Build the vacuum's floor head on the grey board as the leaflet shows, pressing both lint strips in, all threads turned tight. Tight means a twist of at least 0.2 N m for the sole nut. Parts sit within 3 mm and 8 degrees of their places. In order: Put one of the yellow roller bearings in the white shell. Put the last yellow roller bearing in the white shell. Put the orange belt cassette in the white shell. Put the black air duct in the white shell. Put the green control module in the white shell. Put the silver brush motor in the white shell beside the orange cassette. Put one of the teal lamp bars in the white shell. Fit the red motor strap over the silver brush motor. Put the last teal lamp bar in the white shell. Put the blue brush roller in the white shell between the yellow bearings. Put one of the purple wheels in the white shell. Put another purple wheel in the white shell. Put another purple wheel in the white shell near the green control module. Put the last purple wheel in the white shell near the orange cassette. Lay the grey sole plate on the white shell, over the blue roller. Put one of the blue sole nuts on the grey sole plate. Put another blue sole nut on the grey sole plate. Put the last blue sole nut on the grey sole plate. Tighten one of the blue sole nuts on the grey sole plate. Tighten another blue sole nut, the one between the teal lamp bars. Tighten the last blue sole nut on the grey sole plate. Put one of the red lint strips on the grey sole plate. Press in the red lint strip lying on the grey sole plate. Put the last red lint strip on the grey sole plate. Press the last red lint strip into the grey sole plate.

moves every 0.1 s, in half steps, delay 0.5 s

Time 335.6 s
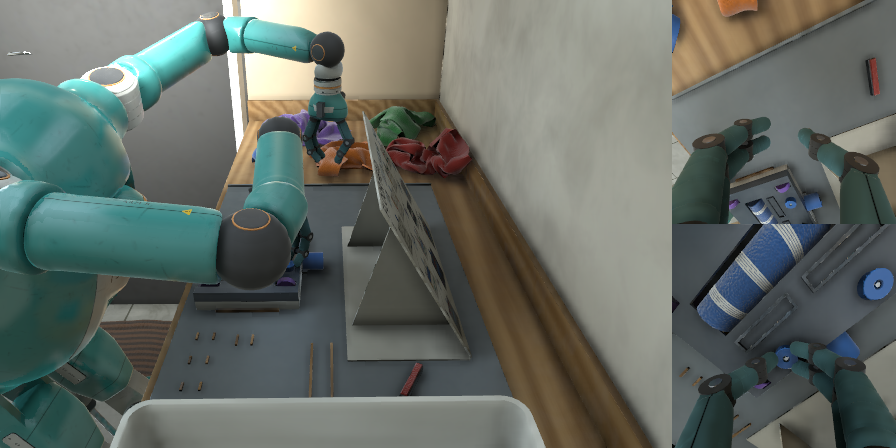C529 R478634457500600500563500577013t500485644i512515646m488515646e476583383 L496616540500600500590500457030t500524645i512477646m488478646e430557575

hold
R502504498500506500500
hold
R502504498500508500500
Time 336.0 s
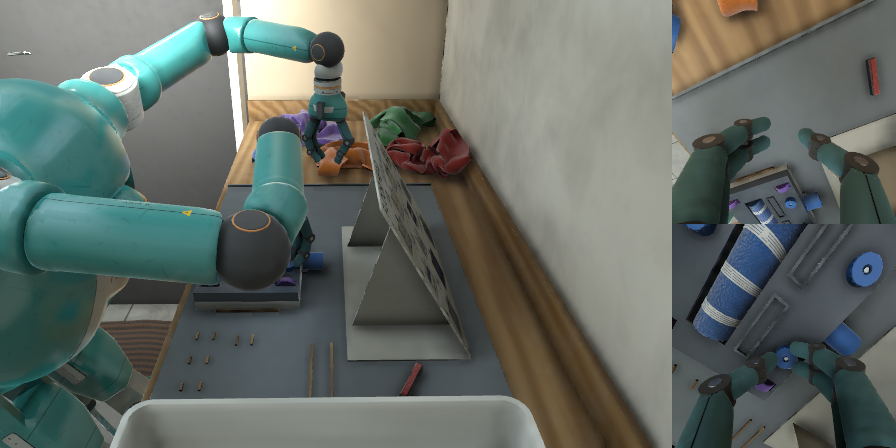C529 R478634457500600500580500560013t500485644i512514646m488515646e476583383 L496616540500600500590500457030t500524645i512477646m488478646e430557575

R502504500500532500500e500496500
R502506500500552500500
R502506500500540500500
hold
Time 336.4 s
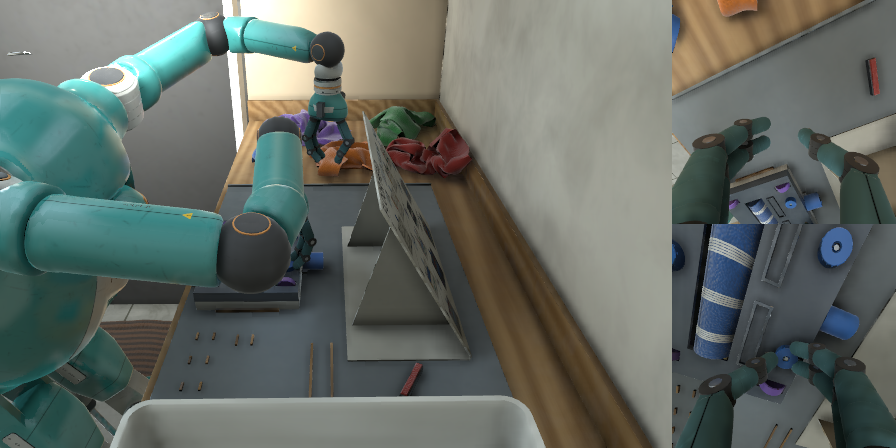C529 R478634458500600500590500543013t500485644i512514646m488515646e476584383 L496616540500600500590500457030t500524645i512477646m488478646e430557575

hold
R500506498500522500500
R502506498500538500500
R502506498498530500500
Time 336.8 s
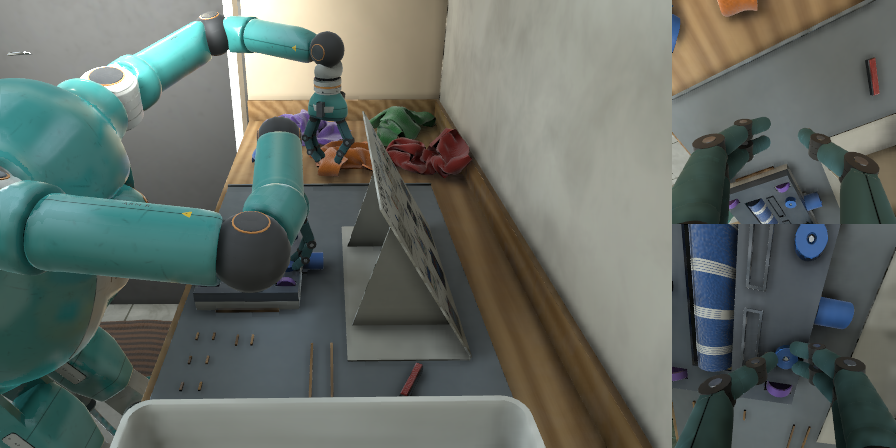C529 R478634458500600500598500521013t500485644i512514646m488516646e476584383 L496616540500600500590500457030t500524645i512477646m488478646e430556575

hold
Ri500477489m500475488
hold
R502506498500506500500
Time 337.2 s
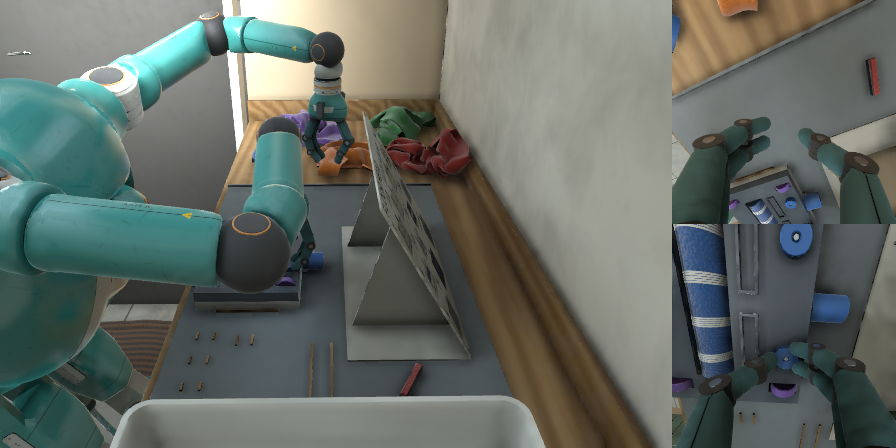C529 R478634458500600501600500510013t500485644i512514646m488516646e476584383 L496616540500600500590500457030t500524645i512477646m488478646e430557575

R500506498500512500500
R500506498500518500500
R502506498500522500500
R502506498500522500500
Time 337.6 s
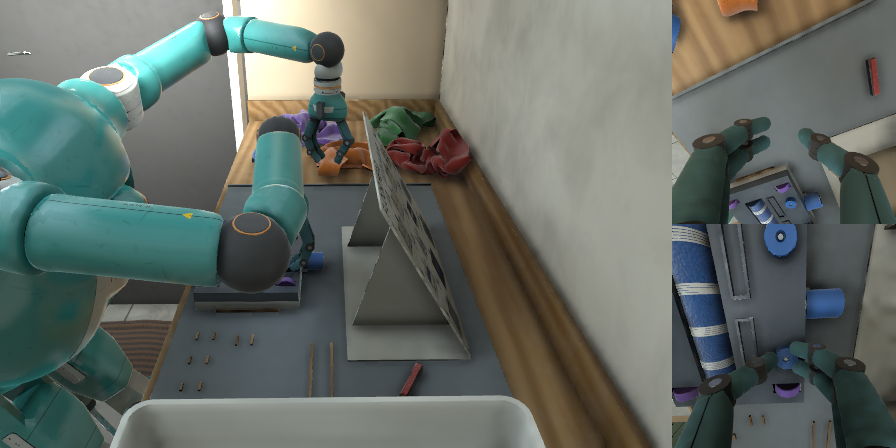C529 R478634458500600500600500502013t500485644i512514646m488516646e476584384 L496616540500600500590500457030t500524645i512477646m488478646e430557575

R502506498498516500500
hold
hold
R501502496t500522489i500482492m500479491
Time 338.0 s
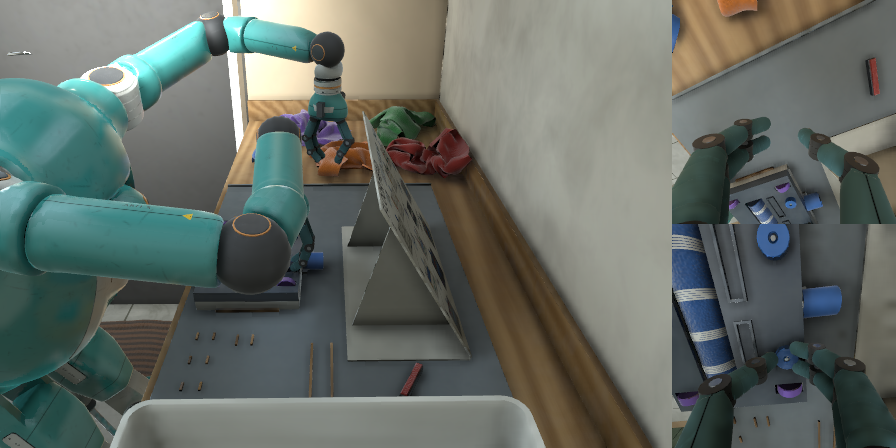C529 R478634458500600500600500495013t500485644i512514646m488516646e476585383 L496616540500600500590500457030t500524645i512477646m488478646e430557575

R503498497t500508497i500494498m500493498
Rt500499500i500501500m500501500
R500498498t500498500i500502500m500502500
R500498498t500497500i500503500m500503500
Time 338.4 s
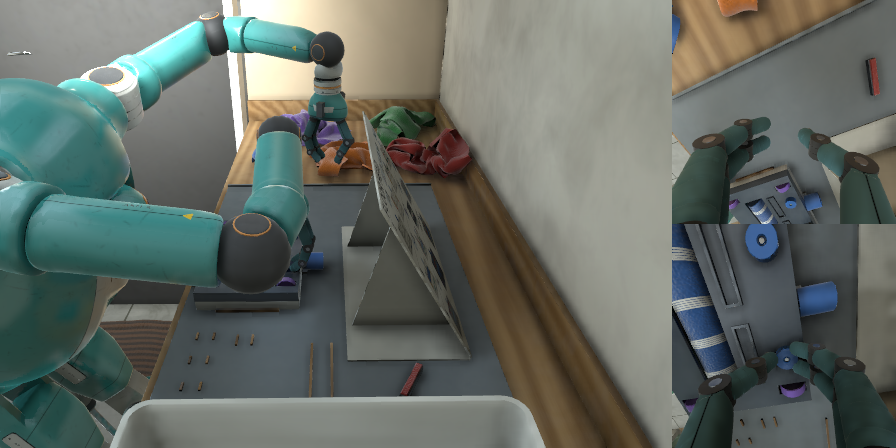C529 R478634458500600500599500488013t500485644i512514646m488517646e476585384 L496616540500600500590500457030t500524645i512477646m488478646e430557575

Rt500497500i500504500m500504500
R500498498t500495500i500506500m500504500
Ri500506500
Rt500497501i500504500
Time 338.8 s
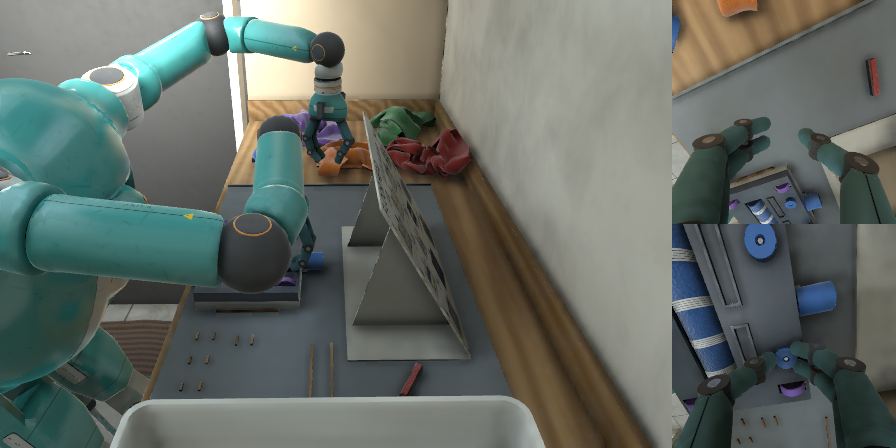C529 R478634458500600500599500487017t500483645i512515646m488518647e476585384 L496616540500600500590500457030t500524645i512477646m488478646e430557575

Ri500501500
R500496498t500503501i500496500m500496500
R504482491500492500500t500504499i500497499m500496499
R507470475500478500500t500514495i500489497m500488497
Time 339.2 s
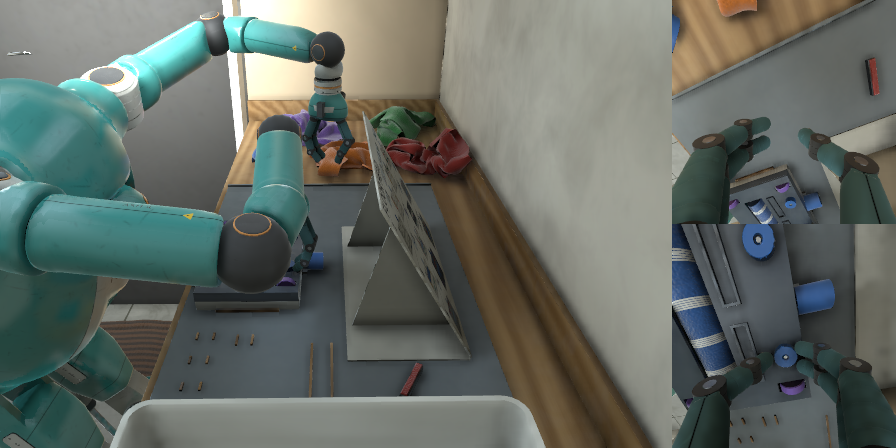C529 R478634458500600500599500486026t500479645i512521646m488522647e476584384 L496616540500600500590500457030t500524645i512477646m488478646e430557575

R517474442498450502500t500504499i500498500m500497499
R528486410498424502500t500511497i500492498m500492498
R531494392498412502500t500494503i500503502m500504502
R532496388496406499500
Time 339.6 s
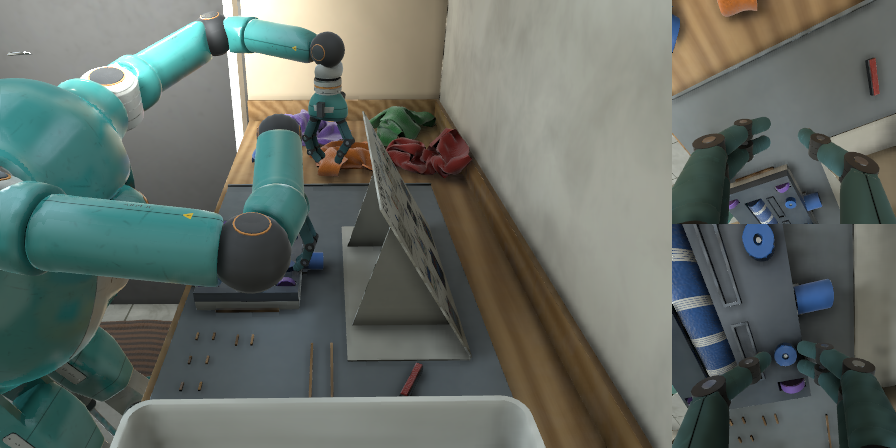C529 R478633457500600500599500487026t500478646i512521646m488521647e476584384 L496616540500600500590500457030t500524645i512477646m488478646e430557575

R532498388496404499500
R532500388496404499500e457484405
R532502390498406500500t500499500m500501500e452482412
R532502390498408498500
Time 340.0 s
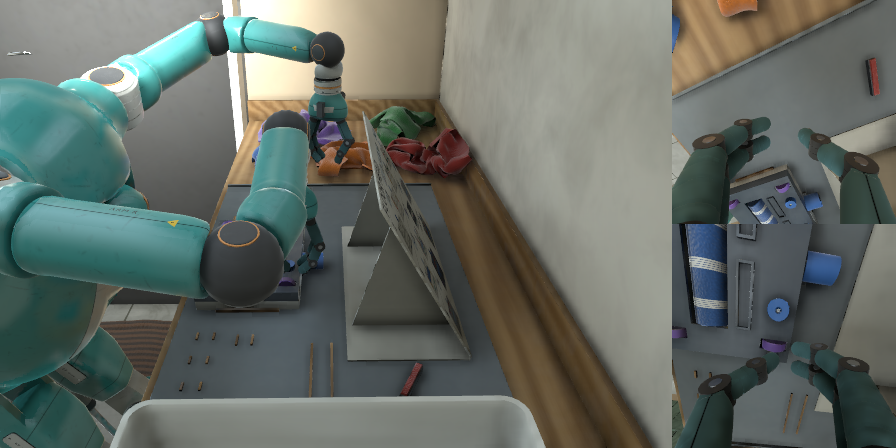C529 R483628443500600499595500530009t500488643i512515645m488514645e475581373 L496616540500600500590500457030t500524645i512477646m488478646e430557575

R535500395498410498500
R536500399498412498500
R548500408498414498500
R561500417498412498500
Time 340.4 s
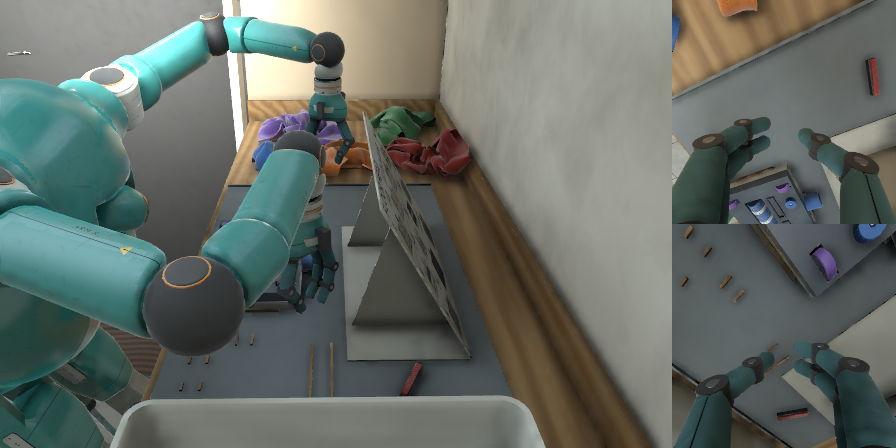C529 R491628418503600498552500585021t500481646i512519647m488518647e468579351 L496616540500600500590500457030t500524645i512477646m488478646e430557575

R577502447500412498500
R592502491500412498500
R591508524501418496500
R576518535501428496500e549512560
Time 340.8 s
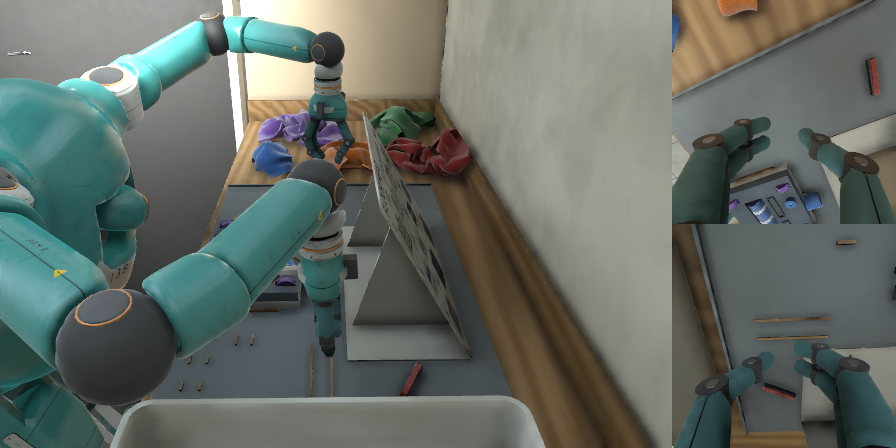C529 R499628395506600501488499599021t500480646i512519647m488519647e456576334 L496616540500600500590500457030t500524645i512477646m488478646e430556575

R553528528500448498500e535510546
R527534516500470498500
R509532508500486498500
R501520504
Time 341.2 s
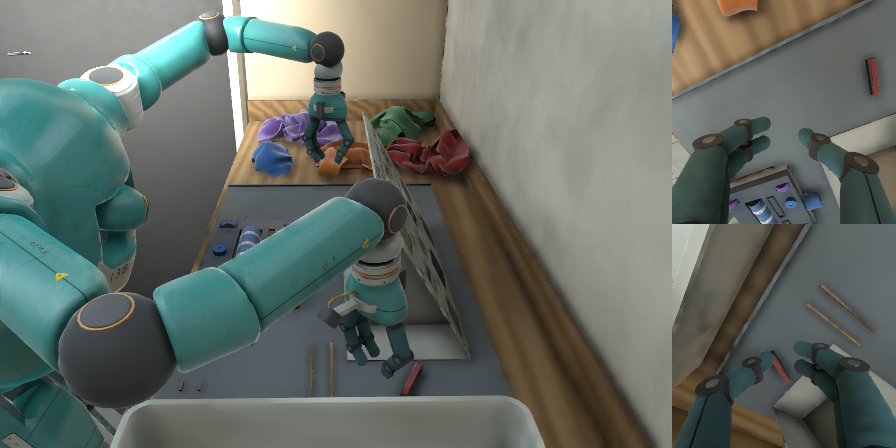C529 R517628388505600506430499572021t500480646i512519647m488519647e456577334 L496616539500600500590500457030t500524645i512477646m488478646e430556575

R502512502
R500508502
hold
R500502500
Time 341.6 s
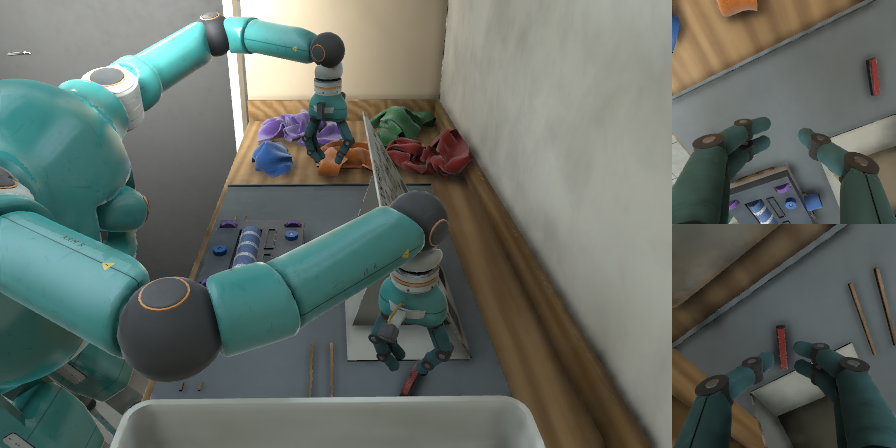C529 R527634393504600509411499545021t500480646i512519647m488519647e464580344 L496616540500600500590500457030t500524645i512477646m488478646e430557575

hold
hold
R502512498
R503522497
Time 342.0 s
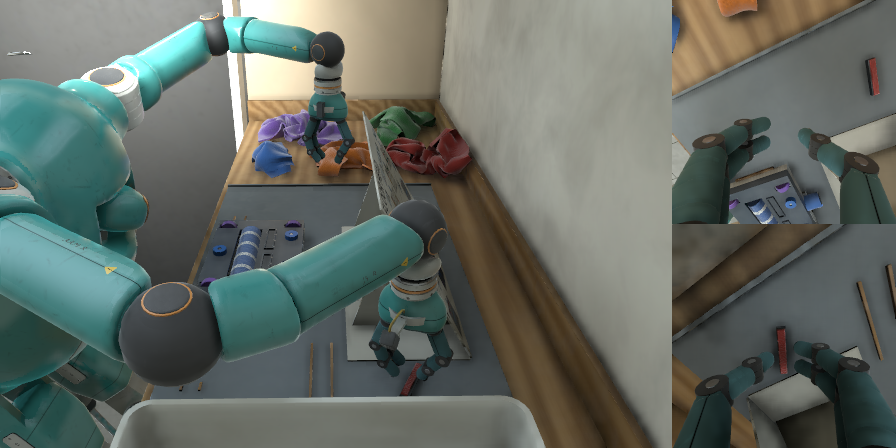C529 R527637394504600509410500544021t500480646i512519647m488519647e464582345 L496616540500600500590500457030t500524645i512477646m488478646e430557575

R502526498
R502522500
R500516500
R498512500
hold
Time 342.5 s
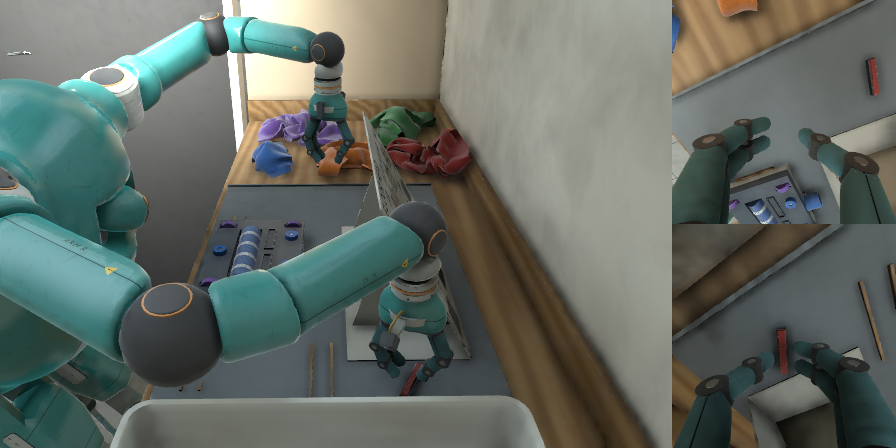C529 R527638393504600509410500544021t500480646i512519647m488519647e464582345 L496616540500600500590500457030t500524645i512477646m488478646e430557575

hold
hold
R500504498t500505500i500496501m500495500
Ri500496500
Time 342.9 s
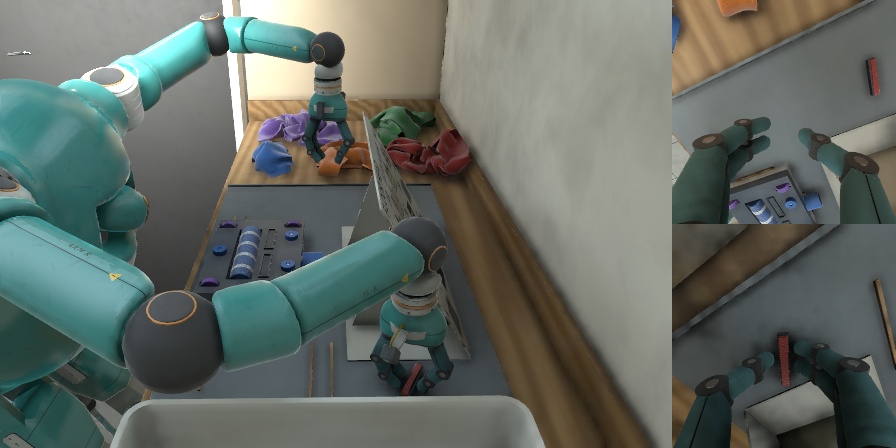C529 R528643393504600509410500545021t500480646i512519647m488519647e464584345 L496616540500600500590500457030t500524645i512477646m488478646e430557575

Rt500505500i500495500m500494500
Rt500505500i500494500m500494500
Rt500505500m500494500
Rt500505500i500494500m500494500
Rt500500499i500493499m500499499
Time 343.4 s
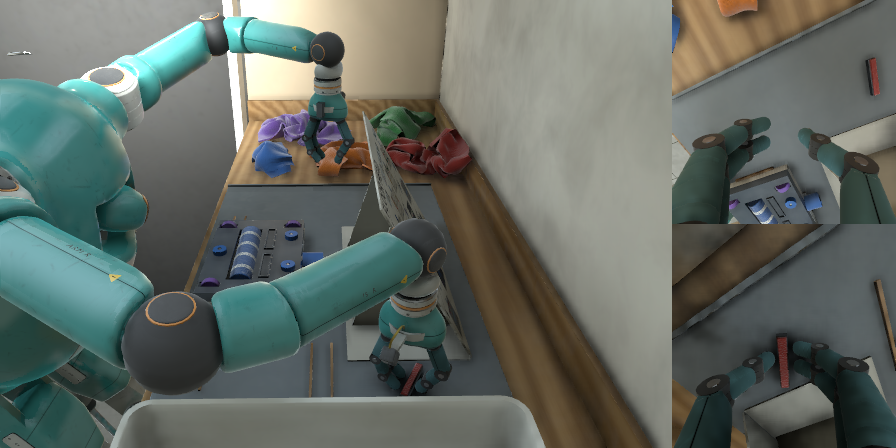C529 R527643393504600509410500545018t500483646i512517647m488517647e464585345 L496616540500600500590500457030t500524645i512477646m488478646e430557575

Rt500499499i500492499
hold
Ri500492499
Ri500491498
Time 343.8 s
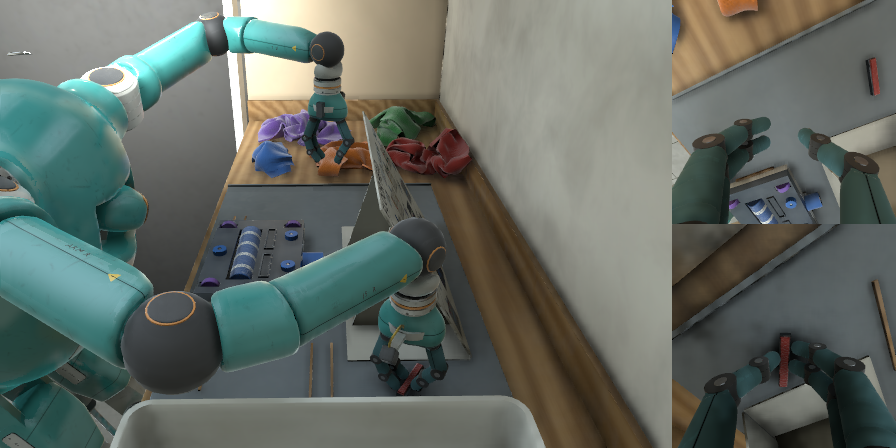C529 R527643393504600509410499545009t500488646i512516648m488511647e464585345 L496616540500600500590500457030t500524645i512477646m488478646e430557575

R505508497
Ri500490498
hold
Ri500496498
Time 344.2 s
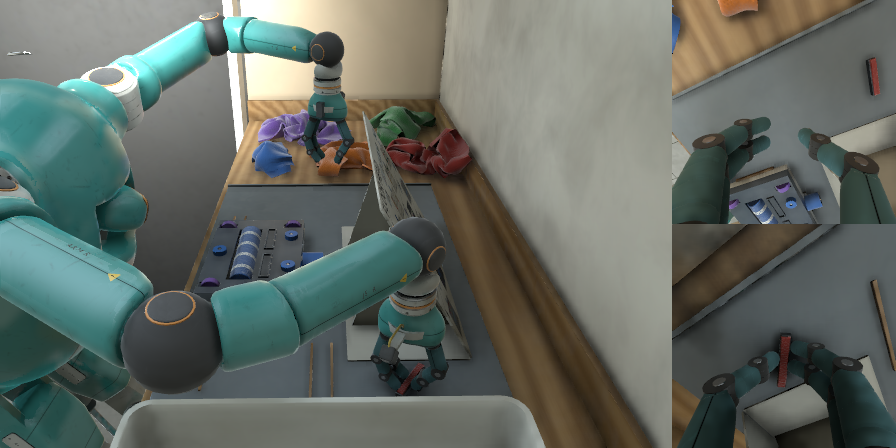C529 R527642393504600509410499545010t500487645i512515648m488511647e464585345 L496616540500600500590500457030t500524645i512477646m488478646e430557575

Rt500505498i500493497m500496499
Rt500510496i500489495m500493497
Rt500513495i500487495m500491496
Rm500491496
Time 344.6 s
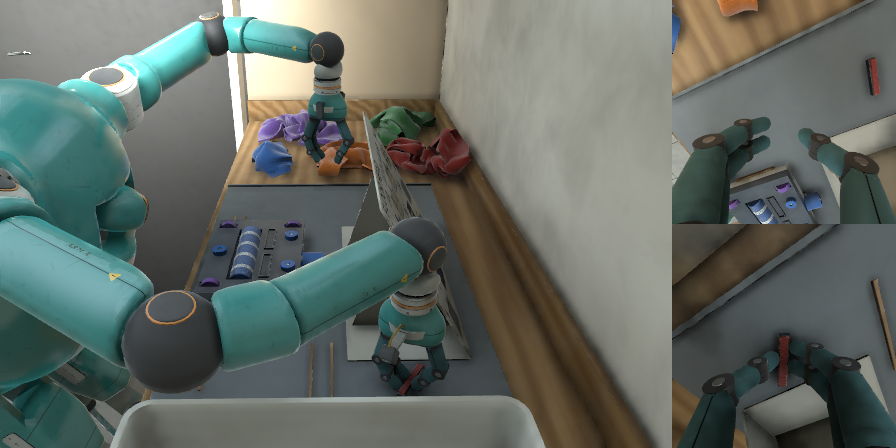C529 R527642393504600509411499545009t500486645i512514648m488511646e464585345 L496616540500600500590500457030t500524645i512477646m488478646e430557575

hold
hold
R501480496498498500500
R495456493498496500500t500510495
R472434480500494500500
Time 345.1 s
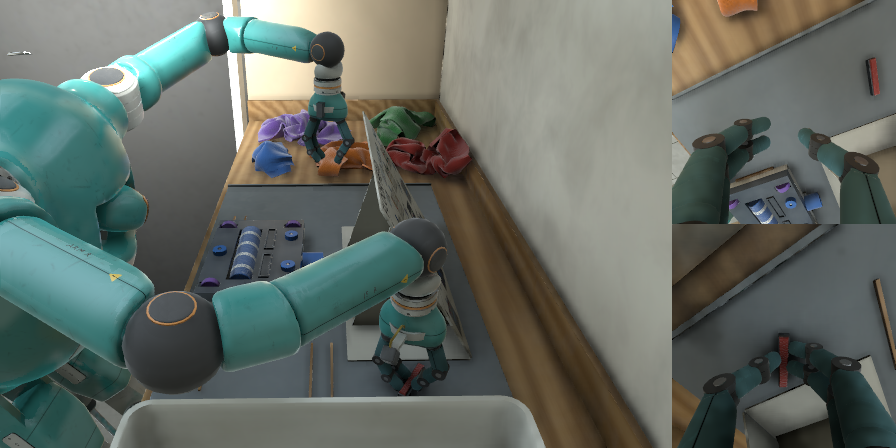C529 R527643393504600509410500545005t500489645i512512647m488510646e464585345 L496616540500600500590500457030t500524645i512477646m488478646e430557575

R442434467502490500500t500505498i500494498m500496499
R414458471502486500500t500496504i500502503m500503503
R397486494500484502500t500497504i500501503m500501503e445478441
R401498542500484502500t500499503i500500502m500500502
R416498584502484502500t500501500i500498500m500499500
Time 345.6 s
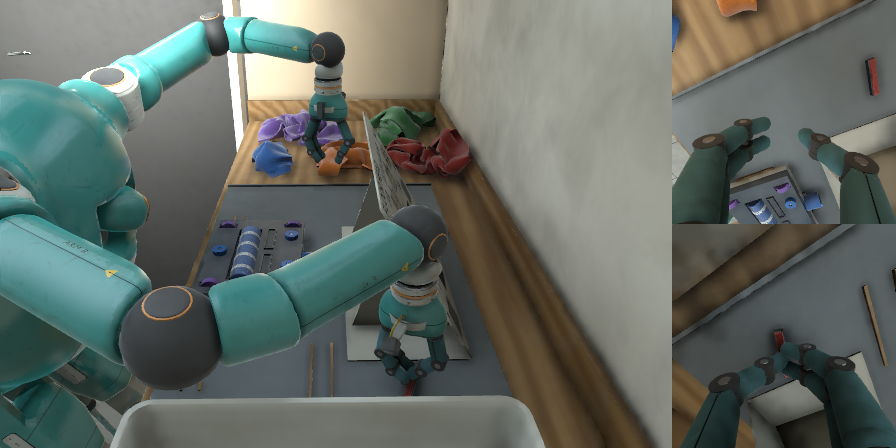C529 R526637392504600508410500543000t500495642i512504644m488504644e464582344 L496616540500600500590500457030t500524645i512477646m488478646e430557575

R443500586502486502500t500507497i500493497m500495498
R476498546t500512494i500490495m500491496
hold
Rt500504499i500497499m500497499
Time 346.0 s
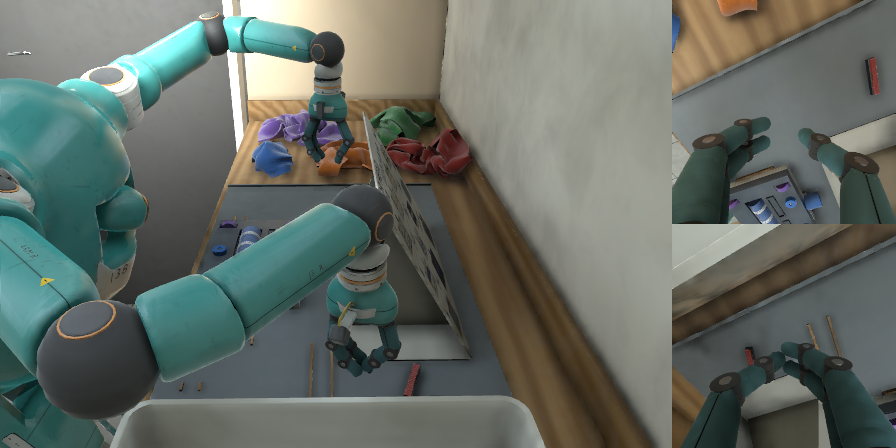C529 R507629388504600509406501533000t500493645i512505647m488506646e454577331 L496616539500600500590500457030t500524645i512477646m488478646e430557575

R500498498500500500500t500501500i500499500m500501500
R506490491t500496500i500504500m500505500
R518488475498502500500t500489501i500511501m500511501
R536506446496504501500t500486501i500515500m500513501
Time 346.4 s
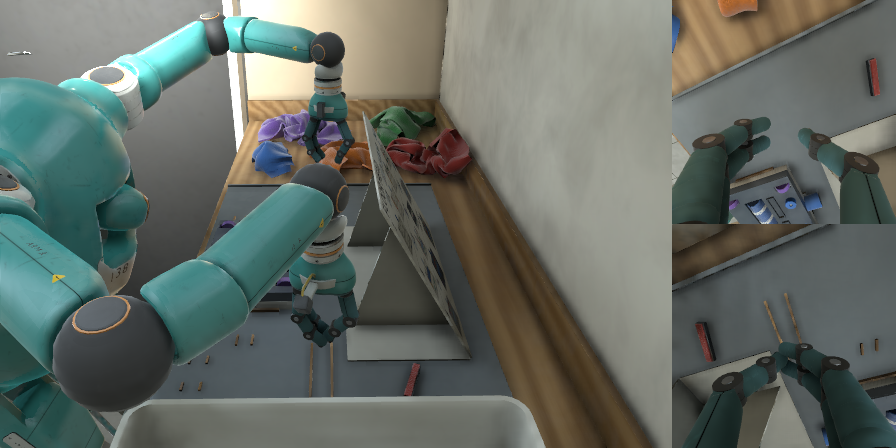C529 R497628402503600509403500526000t500496644i512502646m488503645e455577333 L496616540500600500590500457030t500524645i512477646m488478646e430556575

R554524430493504503500m500511501
R575524436491506504500t500494500
R587516455491506502500
R582512479492504500500
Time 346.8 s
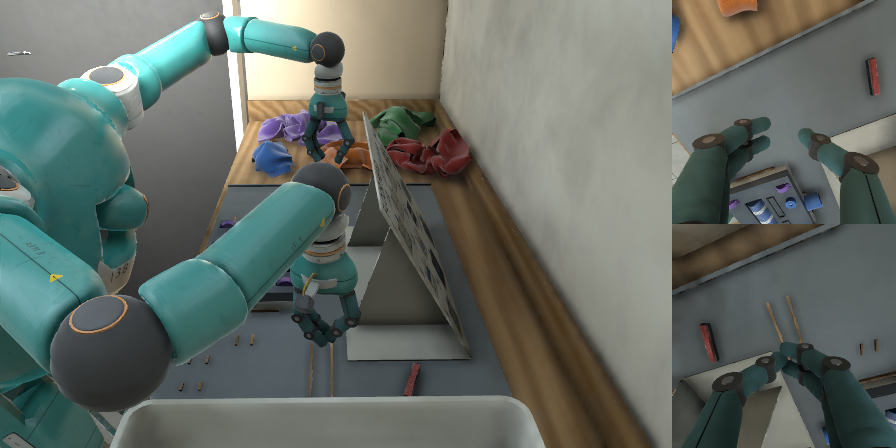C529 R498627400503600509403500526000t500494645i512504646m488506646e455577333 L496616540500600500590500457030t500524645i512477646m488478646e430556575

R567510492494504501500
R543516499496502499500
R521522498496500499500
R506520499
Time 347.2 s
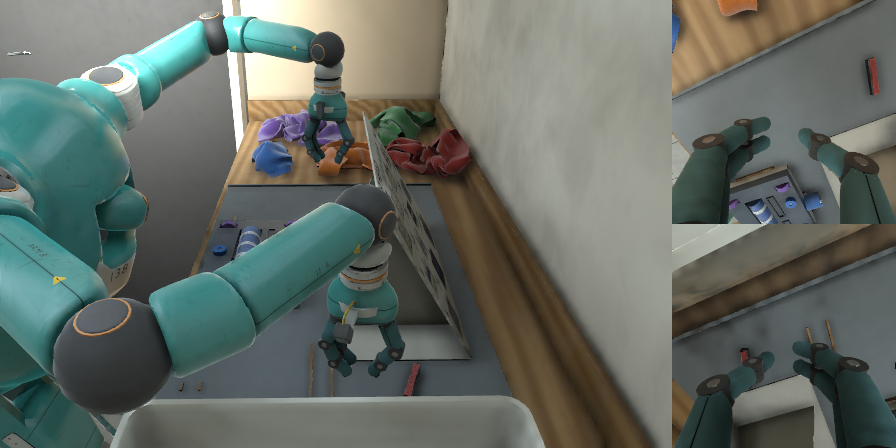C529 R512631387500600504405499530020t500481646i512518646m488518647e455578334 L496616539500600500590500457030t500524645i512477646m488478646e430556575

R502514500
R500508500
R500504500
R500502500
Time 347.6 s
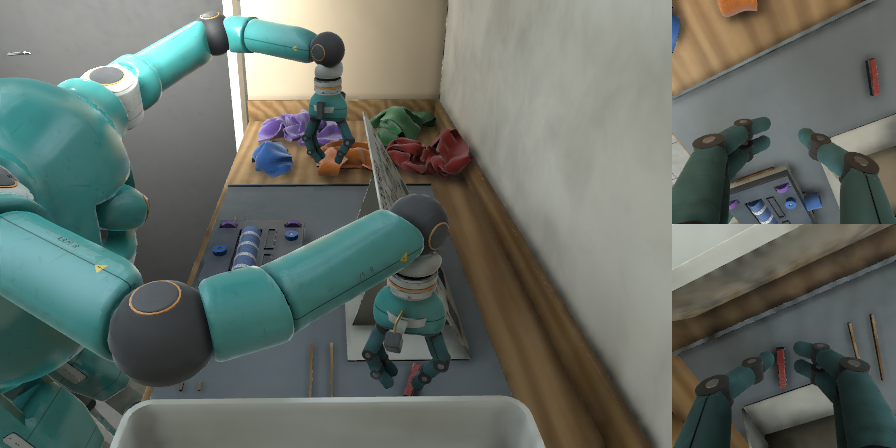C529 R524634385500600501405499532021t500480646i512519646m488518647e462580343 L496616540500600500590500457030t500524645i512477646m488478646e430556575

R500502500
hold
hold
R505512513
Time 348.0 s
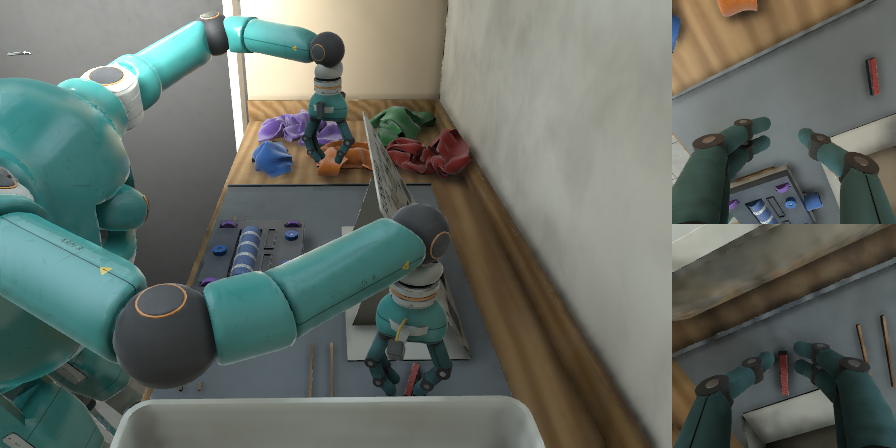C529 R525637385500600500405500532021t500480646i512519646m488518647e463581344 L496616540500600500590500457030t500524645i512477646m488478646e430556575

R511524525500498500500
R513528527500496500500
R509522523
R503516513
R501512504
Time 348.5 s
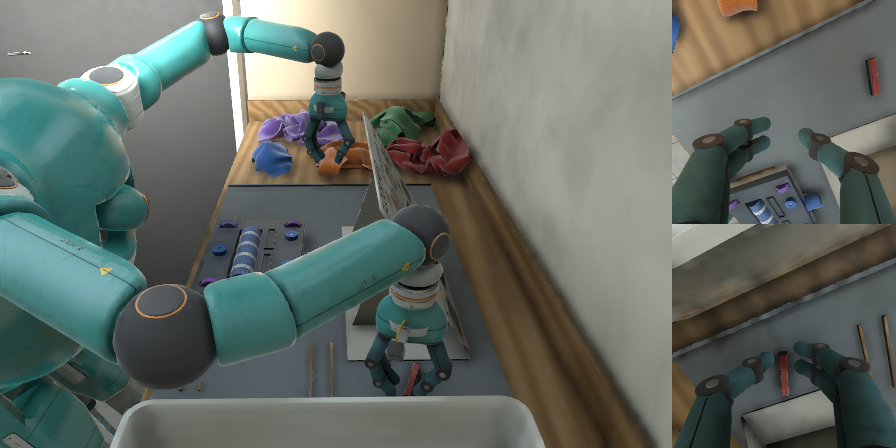C529 R525637385500600500405500532021t500480646i512519646m488518647e463581344 L496616540500600500590500457030t500524645i512477646m488478646e430556575

hold
hold
hold
R500504500t500505500i500495500m500495500
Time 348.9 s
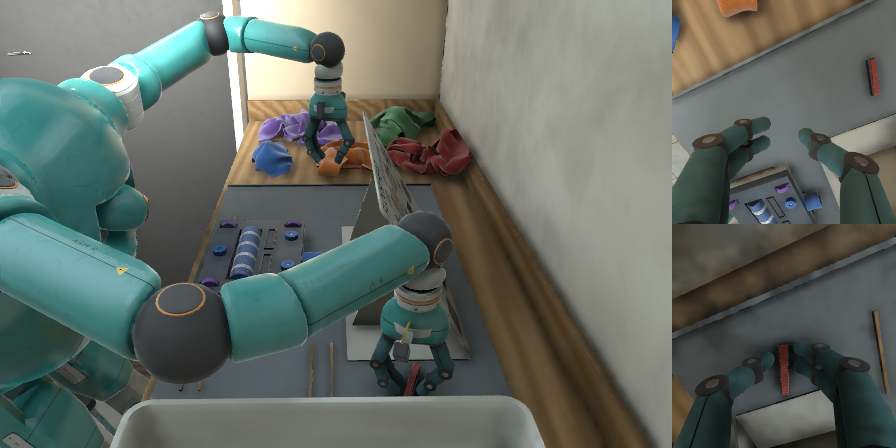C529 R527642391500600500405500530021t500480646i512519646m488518647e466584348 L496616540500600500590500457030t500524645i512477646m488478646e430556575

hold
Rt500505500
Rt500505500i500495500m500494500
Rt500505500i500495500
Rt500505500i500495500m500494500
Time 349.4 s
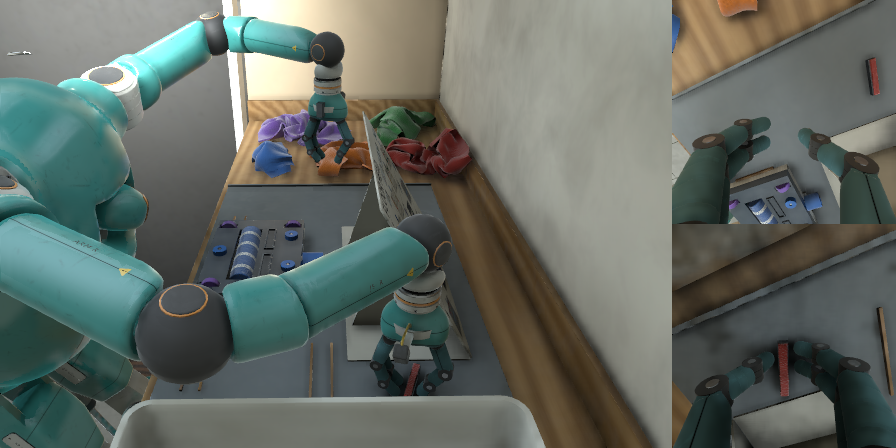C529 R527643391500600500405500530021t500481645i512518646m488518646e466585349 L496616540500600500590500457030t500524645i512477646m488478646e430556575

Rt500500499i500501500m500493499
Rt500499499m500492499
hold
Rm500492499
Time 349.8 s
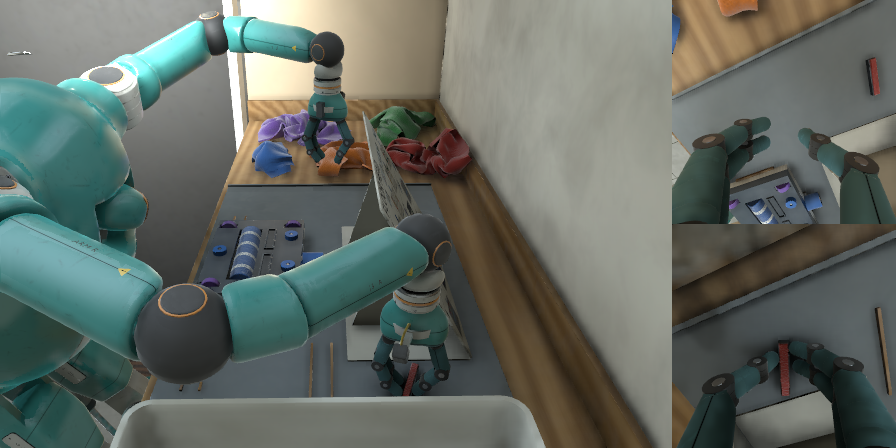C529 R527643391500600500405500530012t500486646i512513647m488517647e466585348 L496616540500600500590500457030t500524645i512477646m488478646e430556575

Rm500491499
hold
Rm500490498
Rm500490498
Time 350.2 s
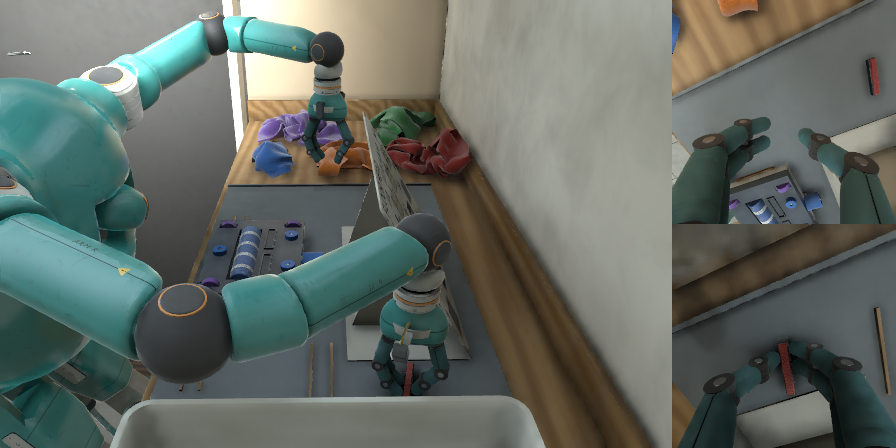C529 R527643391499600500405499530011t500487645i512513647m488516648e466585348 L496616540500600500590500457030t500524645i512477646m488478646e430556575

Rt500502499i500498499m500493497
Rt500507497i500494498m500491496
Rt500511495i500490496m500487494
Rt500512495
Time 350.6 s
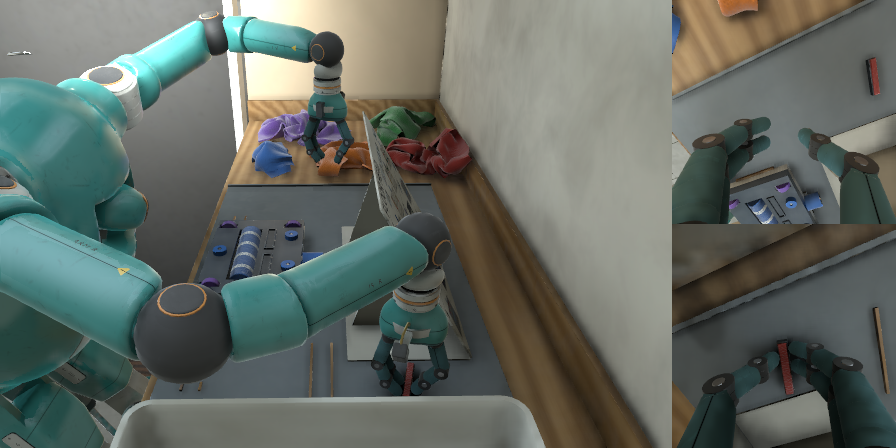C529 R527643391499600500405499530011t500487645i512514647m488515649e466585348 L496616540500600500590500457030t500524645i512477646m488478646e430556575

hold
Ri500491497
hold
hold
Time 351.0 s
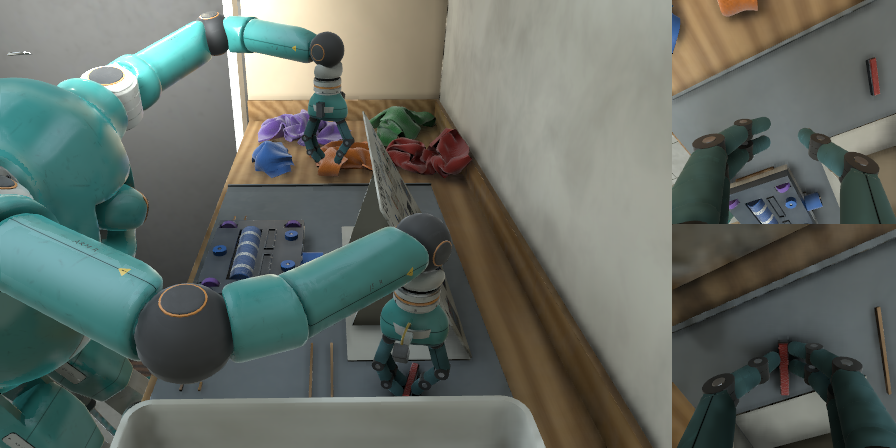C529 R527643391500600500405499530007t500488644i512512646m488512647e466585349 L496616540500600500590500457030t500524645i512477646m488478646e430556575

R496488483e491484484
R487466466
R470438469500498500500
R448426483500494500500
R418446499500492500500
R396478516502490500500
R399496550502488502500
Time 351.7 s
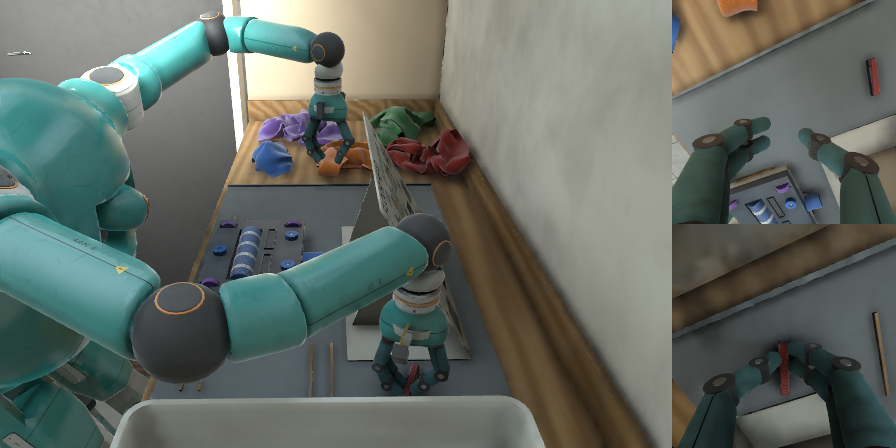C529 R526641389500600500405500530006t500489644i512511646m488511647e465584347 L496616540500600500590500457030t500524645i512477646m488478646e430556575

R414498584500488502500e507498508
R428500605500488502500e530502533
R438500609502488502500
R443500613502488502500
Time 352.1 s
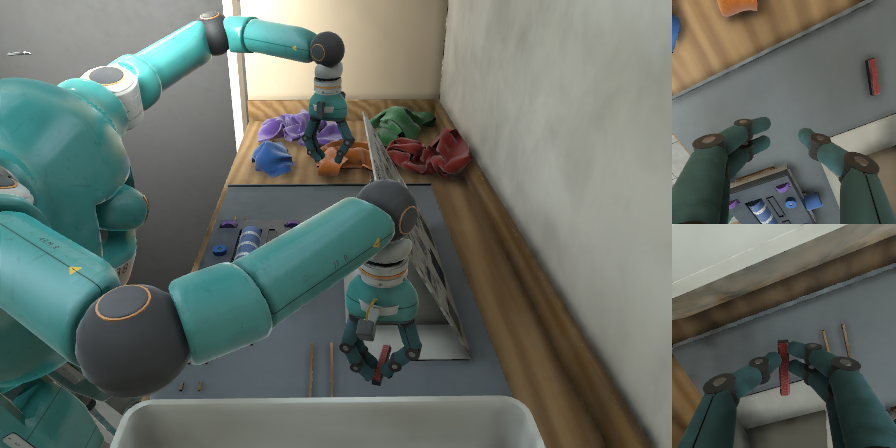C529 R512629386501600500403501526006t500488644i512511646m488511647e458577337 L496616540500600500590500457030t500524645i512477646m488478646e430556575

R447498613502488502500
R446498615500488502500
R447498613500488500500
R450500610502488500500
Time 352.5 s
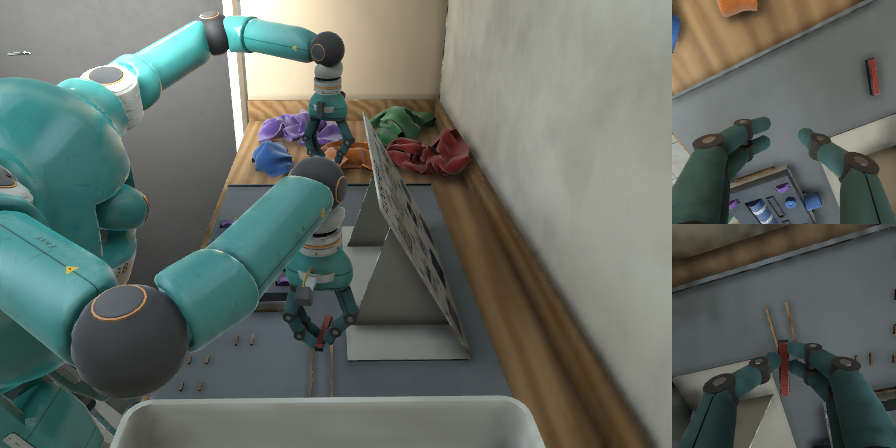C529 R494628404501600500401501516006t500488644i512511646m488511647e458576336 L496616540500600500590500457030t500524645i512477646m488478646e430556575

R451500602502490500500i500491496m500490497e532500597
R458498589502492500500e524496589
R466500572500492500500e515498573
R477506550500494500500
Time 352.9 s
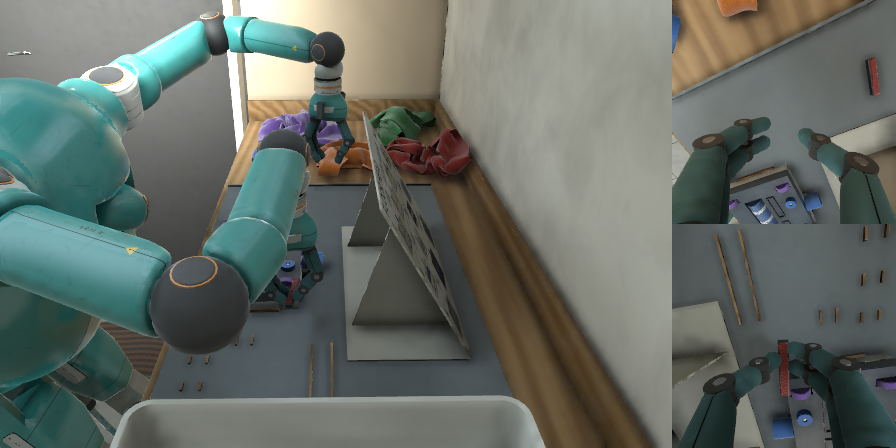C529 R481628428500600499400500507006t500488644i512511646m488511647e468580353 L496616540500600500590500457030t500524645i512477646m488478646e430556575

R485512530
R493514513502498500500
R497512503
R500510500
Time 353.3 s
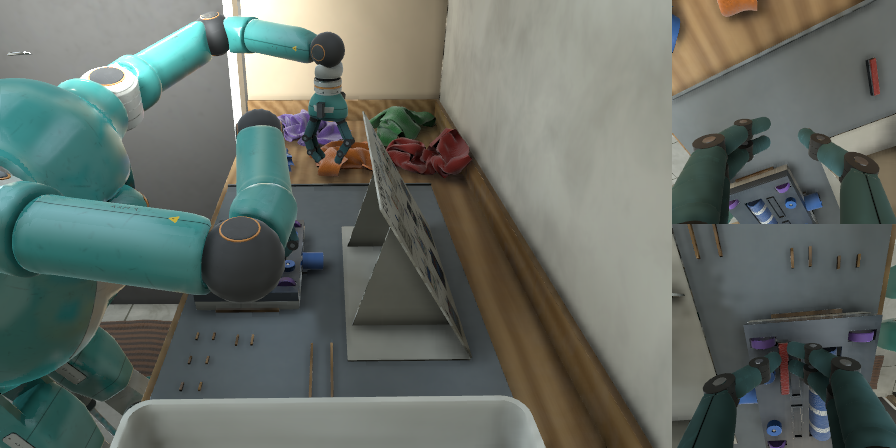C529 R470628449500600500400500500006t500489644i512511646m488511648e475580374 L496616540500600500590500457030t500524645i512477646m488478646e430557575

hold
R500504498
hold
hold
